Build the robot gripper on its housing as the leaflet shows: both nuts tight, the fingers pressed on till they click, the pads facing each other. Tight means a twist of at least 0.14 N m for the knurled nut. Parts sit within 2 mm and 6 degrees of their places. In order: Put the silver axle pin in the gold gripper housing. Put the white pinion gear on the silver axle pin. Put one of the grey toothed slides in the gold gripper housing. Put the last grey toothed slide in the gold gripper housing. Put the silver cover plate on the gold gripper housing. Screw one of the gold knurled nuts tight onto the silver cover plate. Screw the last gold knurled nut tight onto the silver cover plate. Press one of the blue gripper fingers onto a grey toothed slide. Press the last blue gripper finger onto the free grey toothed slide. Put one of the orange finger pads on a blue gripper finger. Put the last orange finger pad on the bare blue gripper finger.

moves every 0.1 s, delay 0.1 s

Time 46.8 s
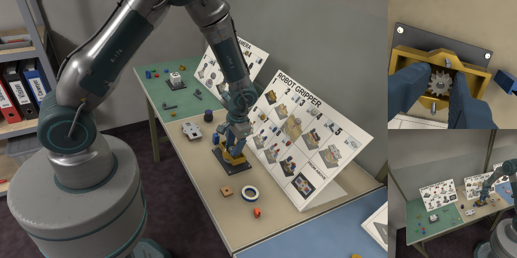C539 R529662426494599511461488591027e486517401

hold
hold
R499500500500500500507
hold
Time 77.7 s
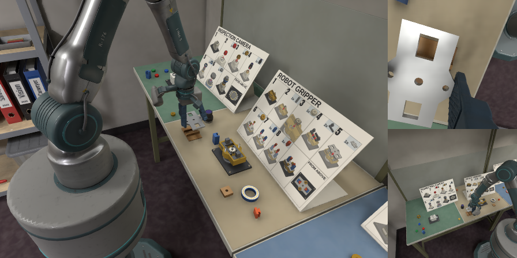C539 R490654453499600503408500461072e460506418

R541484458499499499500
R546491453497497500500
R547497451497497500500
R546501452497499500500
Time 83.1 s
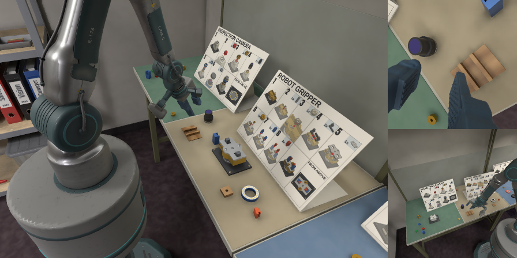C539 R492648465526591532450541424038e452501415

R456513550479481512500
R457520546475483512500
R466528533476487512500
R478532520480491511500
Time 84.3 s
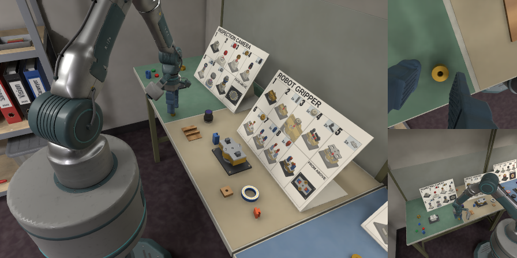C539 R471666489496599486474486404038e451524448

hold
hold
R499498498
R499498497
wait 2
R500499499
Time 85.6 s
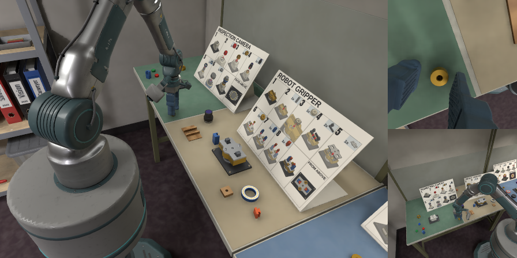C539 R471669489496599486474486404038e452526449

R500506501
R500503501
hold
hold
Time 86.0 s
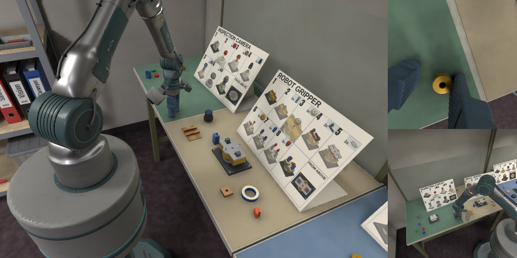C539 R472672490496599486474486404038e453529451

hold
R500499499500500500478
hold
hold
R499499498
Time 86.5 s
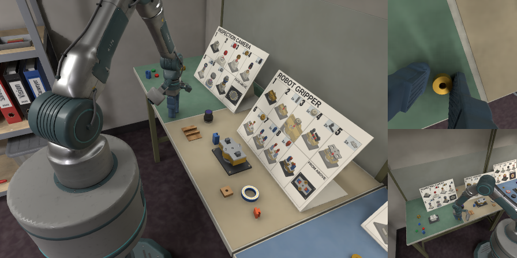C539 R472672490496599486474486404021e453529451

hold
hold
R500497499
R500494499
R500492499
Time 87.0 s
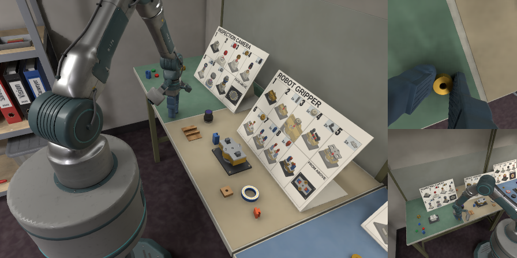C539 R472672489496599486474486404021e453529451

R499491499
R499493499
hold
hold
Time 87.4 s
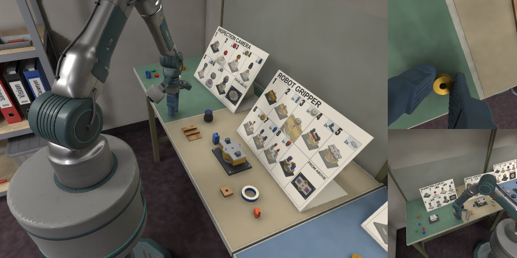C539 R472670490496599486474486404021e452527449

R500498499
hold
R500493499501500499500
R500486498502500499500
R503474495503499499500
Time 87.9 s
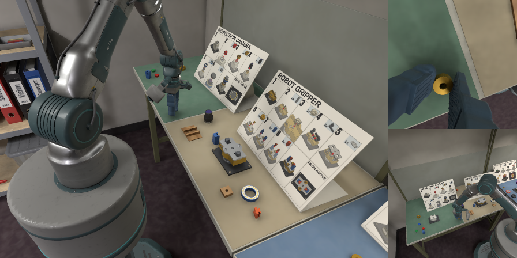C539 R472669490497599487474486404021e452526449

R509464490504498498500
R517460483504497498500
R525464475503496498500
R533472466501494499500
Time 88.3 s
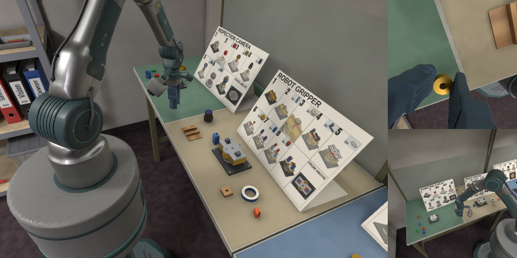C539 R475656486499600492477492403021e451516439

R540481459499492499500
R545489454498490499500
R546495452497489499500
R546498452496487500500
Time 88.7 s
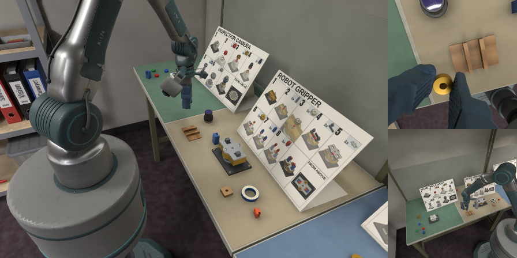C539 R491648470501600493488493401021e456509426

R546499452496487500500
R547499452497487499500
R547499451497489499500
R546501451497491499500
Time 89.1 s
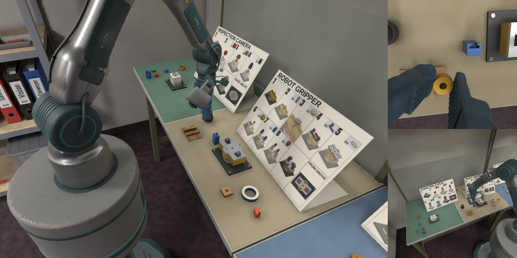C539 R511647451501599490506490401021e466509417

R546502452498494499500
R544505455
R538508460498501499500
R528512470498503499500
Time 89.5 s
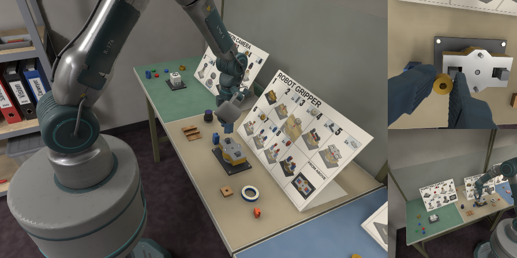C539 R529648431502599489516488402021e476511408

R517513482498503500500
R508511492
hold
hold
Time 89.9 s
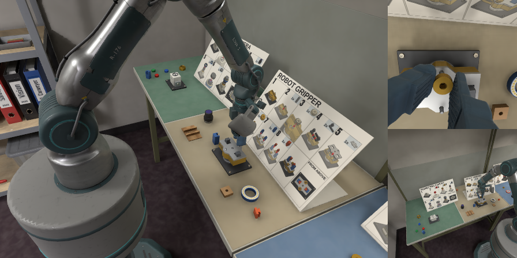C539 R538654423501599486513486402021e483516406

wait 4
R499499500
hold
hold
R499502500
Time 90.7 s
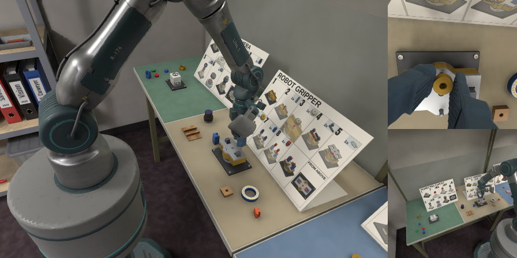C539 R538654423502599486512486402021e483516406

R499504500
R499504500
R499502500
R499503500
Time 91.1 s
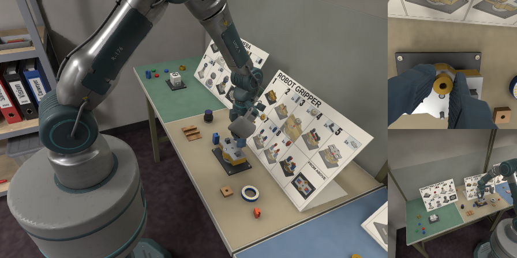C539 R538656423501599486512486402021e484517407

R499504500
hold
R499501500
hold
hold
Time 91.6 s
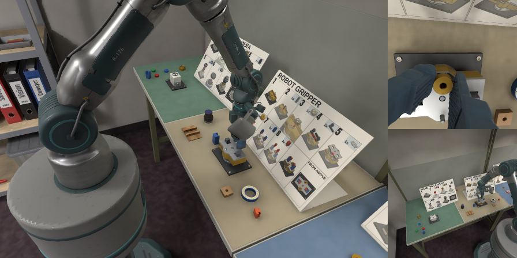C539 R538657423502599486512486402021e485517407

R498501500500513501500
R496501500500529501500
R495501500500543500500
R494501501500552499500
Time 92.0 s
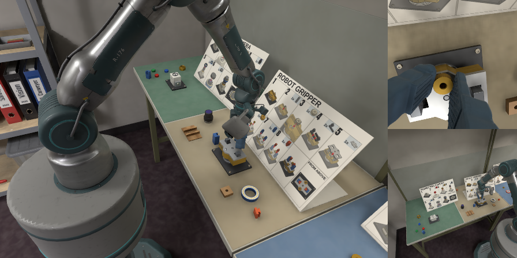C539 R537657423497599486486486402021e486518407

R494501502500557500500
R494501503500558500500
R495501504500557500500
R496500505500557500500
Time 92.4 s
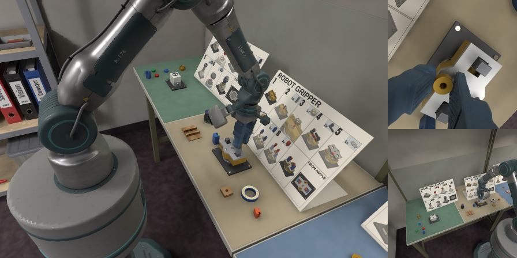C539 R535657424488599493414486451021e488519405

R497500505501558500500
R499500506501558500500
R500500505500557500500
R501500505500557500500
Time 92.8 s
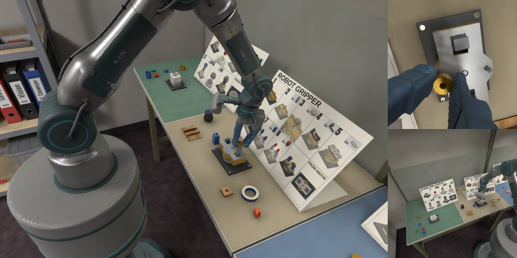C539 R535657427486599503403486521021e488519403

R502500505500558500500
R503500504501558500500
R504500503501557500500
R505500502500557500500
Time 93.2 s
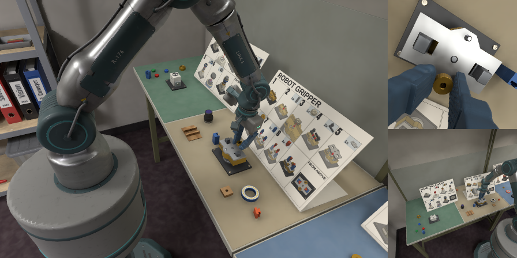C539 R536657429492599512450486586021e487518401

R505500501500558500500
R505500499500557500500
R505500498500556500500
R505500497500555500500
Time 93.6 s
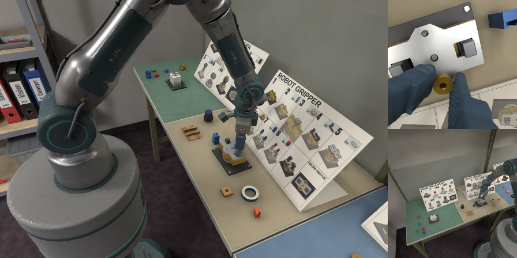C539 R538657429503599513530487595021e485516401

R504500497500553500500
R503500496500550500500
R502500496500549500500
R501500495500550500500
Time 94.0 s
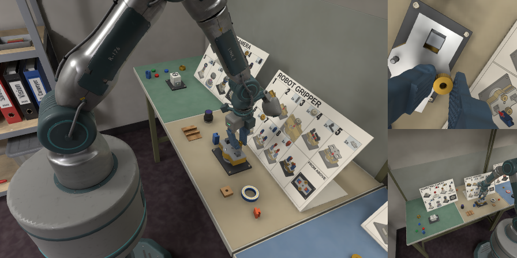C539 R540657427510599507587488549021e484515402

R500500495500550500500
R499500495500551500500
R498500495500550500500
R498500496499543500500
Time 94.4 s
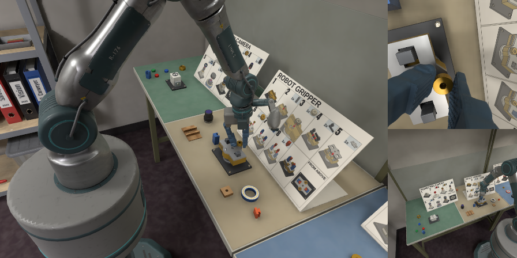C539 R540657425512599498597487478021e483515404

R498500497499532500500
R498500498500518500500
hold
hold
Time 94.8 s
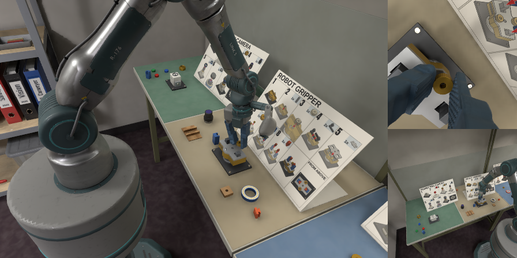C539 R540657424510599492581487443021e483516406

R499500500500500500515
R499500500500500500506
hold
hold
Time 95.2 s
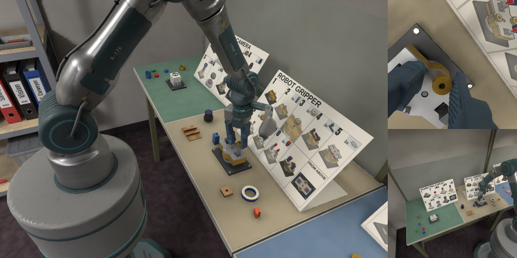C539 R540657424510599492581487442030e483516406

hold
R500498500500490500500
R502497501500476500500
R503497503500463499500
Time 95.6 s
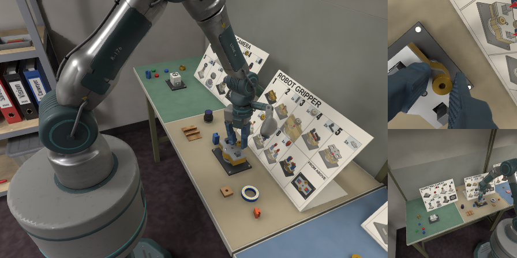C539 R541657424511599494589488456027e483516405

R502498505500454499500
R500499506500450500500
R498499506500450500500
R497499505501450500500
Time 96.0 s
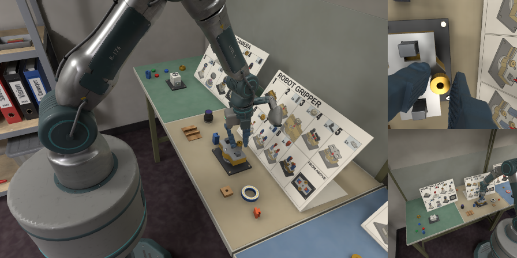C539 R541657427512599502598488514027e483515404

R496499505501450500500
R495499504501451500500
R494499504500449499500
R494499503500446499500
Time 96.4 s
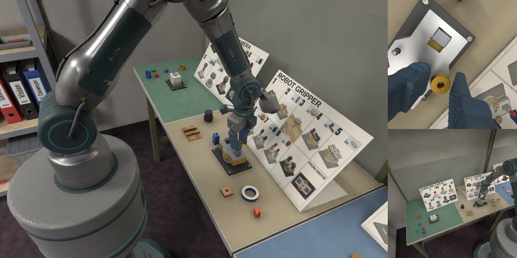C539 R540657429508599510565487575027e484515402

R493499502501443500500
R492499501501442501500
R492498500500441500500
R491498498500440500500
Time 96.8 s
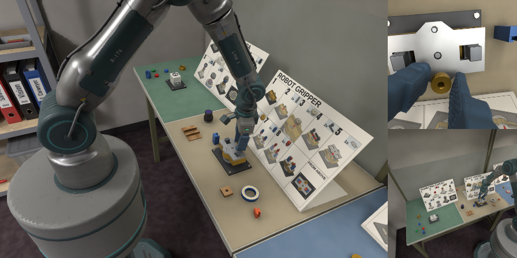C539 R537657430496599513478486596027e486517401

R492499496500440500500
R493500494500441501500
R495499494500441501500
R496498493500440500500
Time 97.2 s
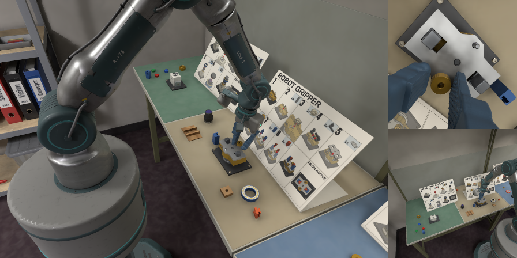C539 R534657428488599507417486554027e487518402

R497499492500440500500
R498499492500441500500
R501499493500441500500
R502499493500441500500
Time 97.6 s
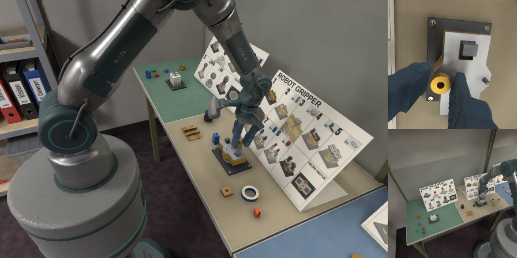C539 R534657425486599497405486471027e488519404

R504499493499441500500
R505499495499441499500
R506499497500441499500
R506499498500441500500
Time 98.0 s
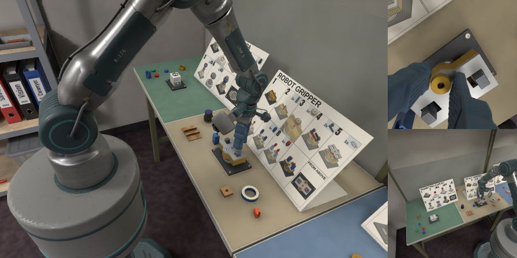C539 R536657423494599488461486409027e487519406

R506498499500446500500
R504498502500456499500
R502498502500470499489
R501499501500486499500
